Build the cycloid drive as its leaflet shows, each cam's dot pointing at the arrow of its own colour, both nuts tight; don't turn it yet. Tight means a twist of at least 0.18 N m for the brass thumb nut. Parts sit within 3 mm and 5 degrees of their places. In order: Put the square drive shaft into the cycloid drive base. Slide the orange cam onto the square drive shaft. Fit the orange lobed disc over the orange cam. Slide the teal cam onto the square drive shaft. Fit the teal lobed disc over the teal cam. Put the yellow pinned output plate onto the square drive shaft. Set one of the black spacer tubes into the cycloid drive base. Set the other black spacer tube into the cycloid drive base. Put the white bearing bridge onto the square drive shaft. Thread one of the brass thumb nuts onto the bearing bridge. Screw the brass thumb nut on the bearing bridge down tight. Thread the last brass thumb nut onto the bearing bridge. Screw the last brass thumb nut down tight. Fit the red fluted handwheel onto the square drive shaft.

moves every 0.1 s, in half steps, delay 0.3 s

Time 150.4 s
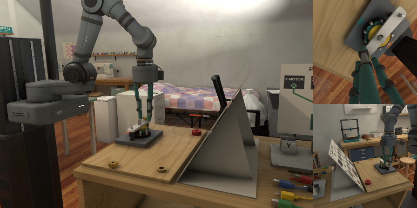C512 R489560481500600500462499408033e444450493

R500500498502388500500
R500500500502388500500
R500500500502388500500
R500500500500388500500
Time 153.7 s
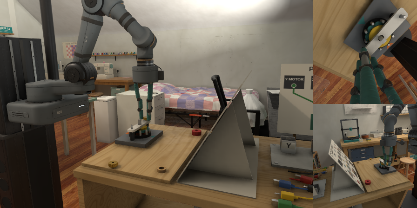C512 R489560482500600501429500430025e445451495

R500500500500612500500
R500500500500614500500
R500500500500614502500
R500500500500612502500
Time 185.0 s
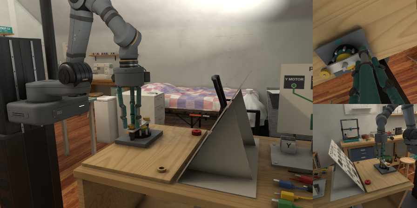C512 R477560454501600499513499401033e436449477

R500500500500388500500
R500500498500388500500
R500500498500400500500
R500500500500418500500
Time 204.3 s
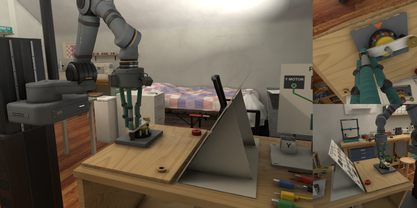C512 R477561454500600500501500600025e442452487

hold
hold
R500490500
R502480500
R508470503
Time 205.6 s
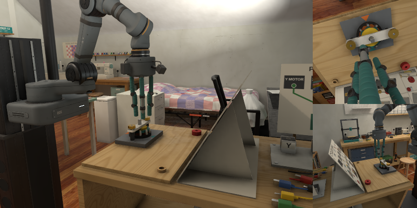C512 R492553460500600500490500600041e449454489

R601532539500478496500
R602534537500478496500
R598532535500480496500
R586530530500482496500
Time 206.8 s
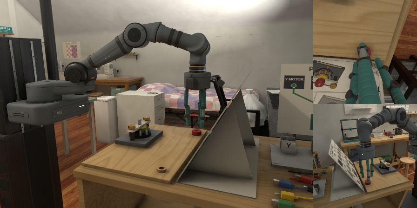C512 R539567478499600500456500590050e483482490

hold
R500504500
R500510500
R500518500
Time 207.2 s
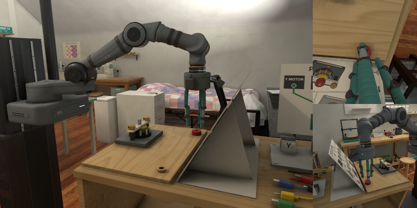C512 R539567478500600500456500590050e482482490

R502524500
R502526500
R500524500
R500518500
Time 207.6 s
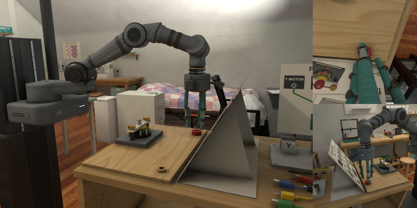C512 R539570478500600500456500590050e483483490

R500514500
hold
hold
hold
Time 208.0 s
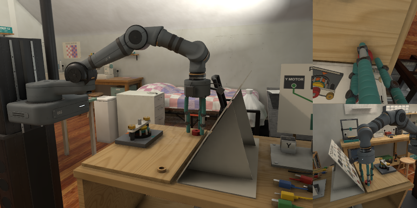C512 R539575478500600500456500590050e484485490

hold
R500500500500500500484
hold
hold
hold
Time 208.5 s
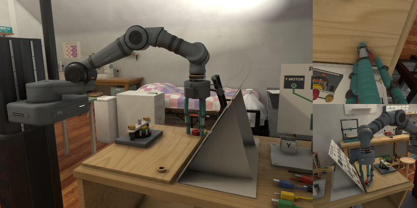C512 R539575478500600500456500590050e484485490

hold
R500500500500500500496
hold
hold
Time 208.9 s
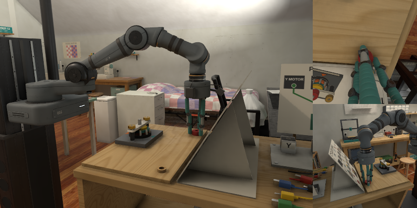C512 R539575478500600500456500590037e484485490

R498494500
R494486498
R482474497500496500500
R464466493500494500500
R443458490500490500500
R425452487500488502500
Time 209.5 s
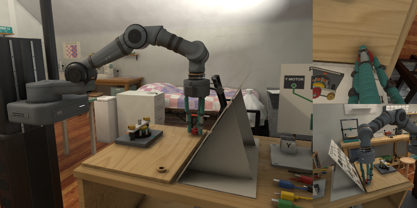C512 R537572477501600500455500589036e482481490

R411450486500486502500
R403450485500482504500
R401454483502482504500
R401460483502484504500
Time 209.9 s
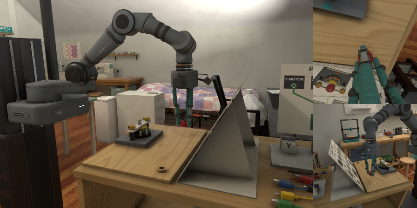C512 R522562474502600500447501585036e468466491

R401470481500484504500
R403480481500484504500
R415492486502486504500
R431500489502488504500
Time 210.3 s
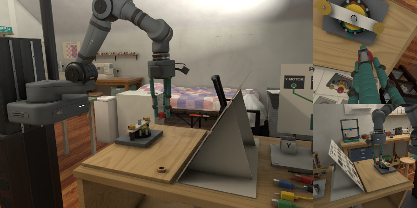C512 R500554471502600500436501577036e450454492

R453506491500490504500
R472510494
R488508495500498502500
R496502498
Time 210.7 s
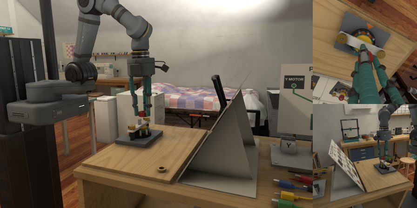C512 R485553468501600501429500571036e440450493

hold
hold
hold
R500502500
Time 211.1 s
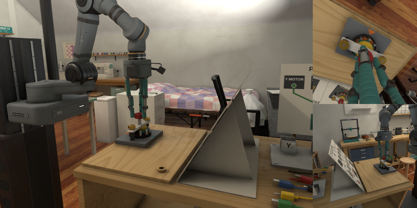C512 R483554468500600501429500570036e439450493

R500506500
R500508500498500500500
R500510500
R500508500
R500506500
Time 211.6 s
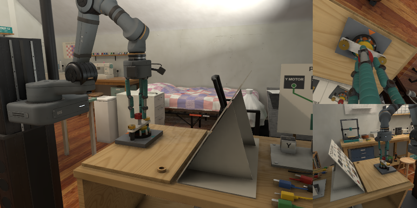C512 R483555468500600500429500570036e440450493

hold
hold
hold
R500504500
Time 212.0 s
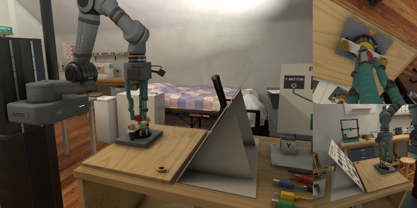C512 R483556468500600500429500570036e440450493

R500510500
R500514500502500500500
R500516500
R500516500
R500512500
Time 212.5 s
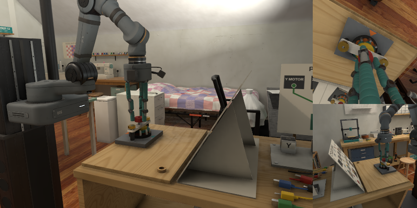C512 R483558468500600500429500570036e441450492

hold
hold
R500502500500500500510
R500502500500500500508
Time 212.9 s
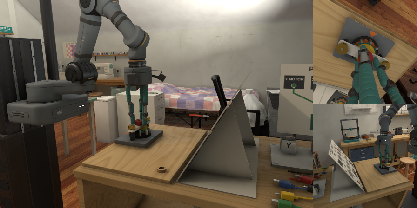C512 R483561468500600500429500570036e443451491

hold
hold
hold
hold
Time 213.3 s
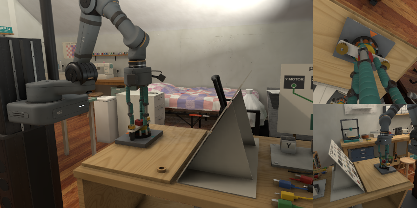C512 R483561468500600500429500570045e443451491

R500492500
R500482500
R500468500
R500456500500500500515
R500444500
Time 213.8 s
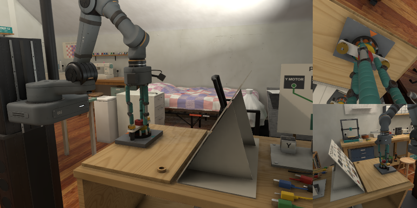C512 R483559468500600500429500570045e442450492

R500438500500500502532
R500434500
R496432502500500500537
R490432505
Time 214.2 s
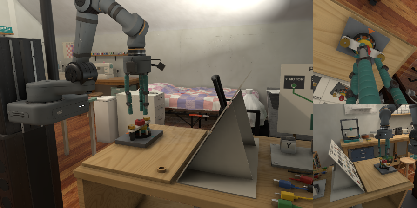C512 R483547468500600500429500570057e436449494

R481434509502500502537
R477442510502500502500
R477452510500500502536
R481466509
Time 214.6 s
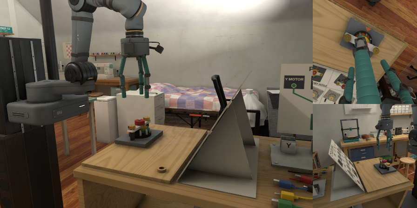C512 R481532469501600500429501570092e430447497

R485480507
R494492504502500500500
hold
hold
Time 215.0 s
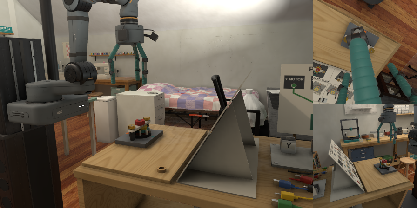C512 R476524471500600500429501570127e425447499

R500500500
hold
hold
hold
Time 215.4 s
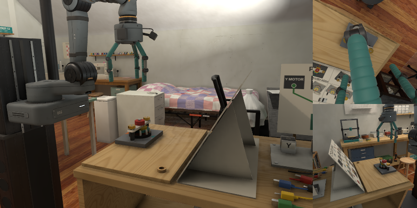C512 R476523471500600500429500570128e424447499

hold
hold
hold
hold
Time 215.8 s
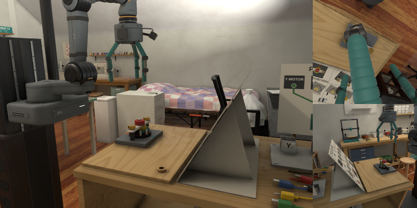C512 R476523471500600500429500570128e424447499

hold
hold
hold
hold
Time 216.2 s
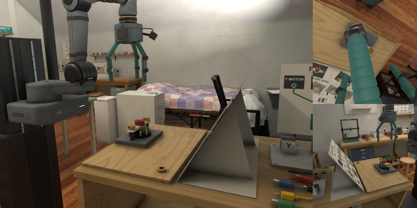C512 R476523471500600500429500570128e424447499

done
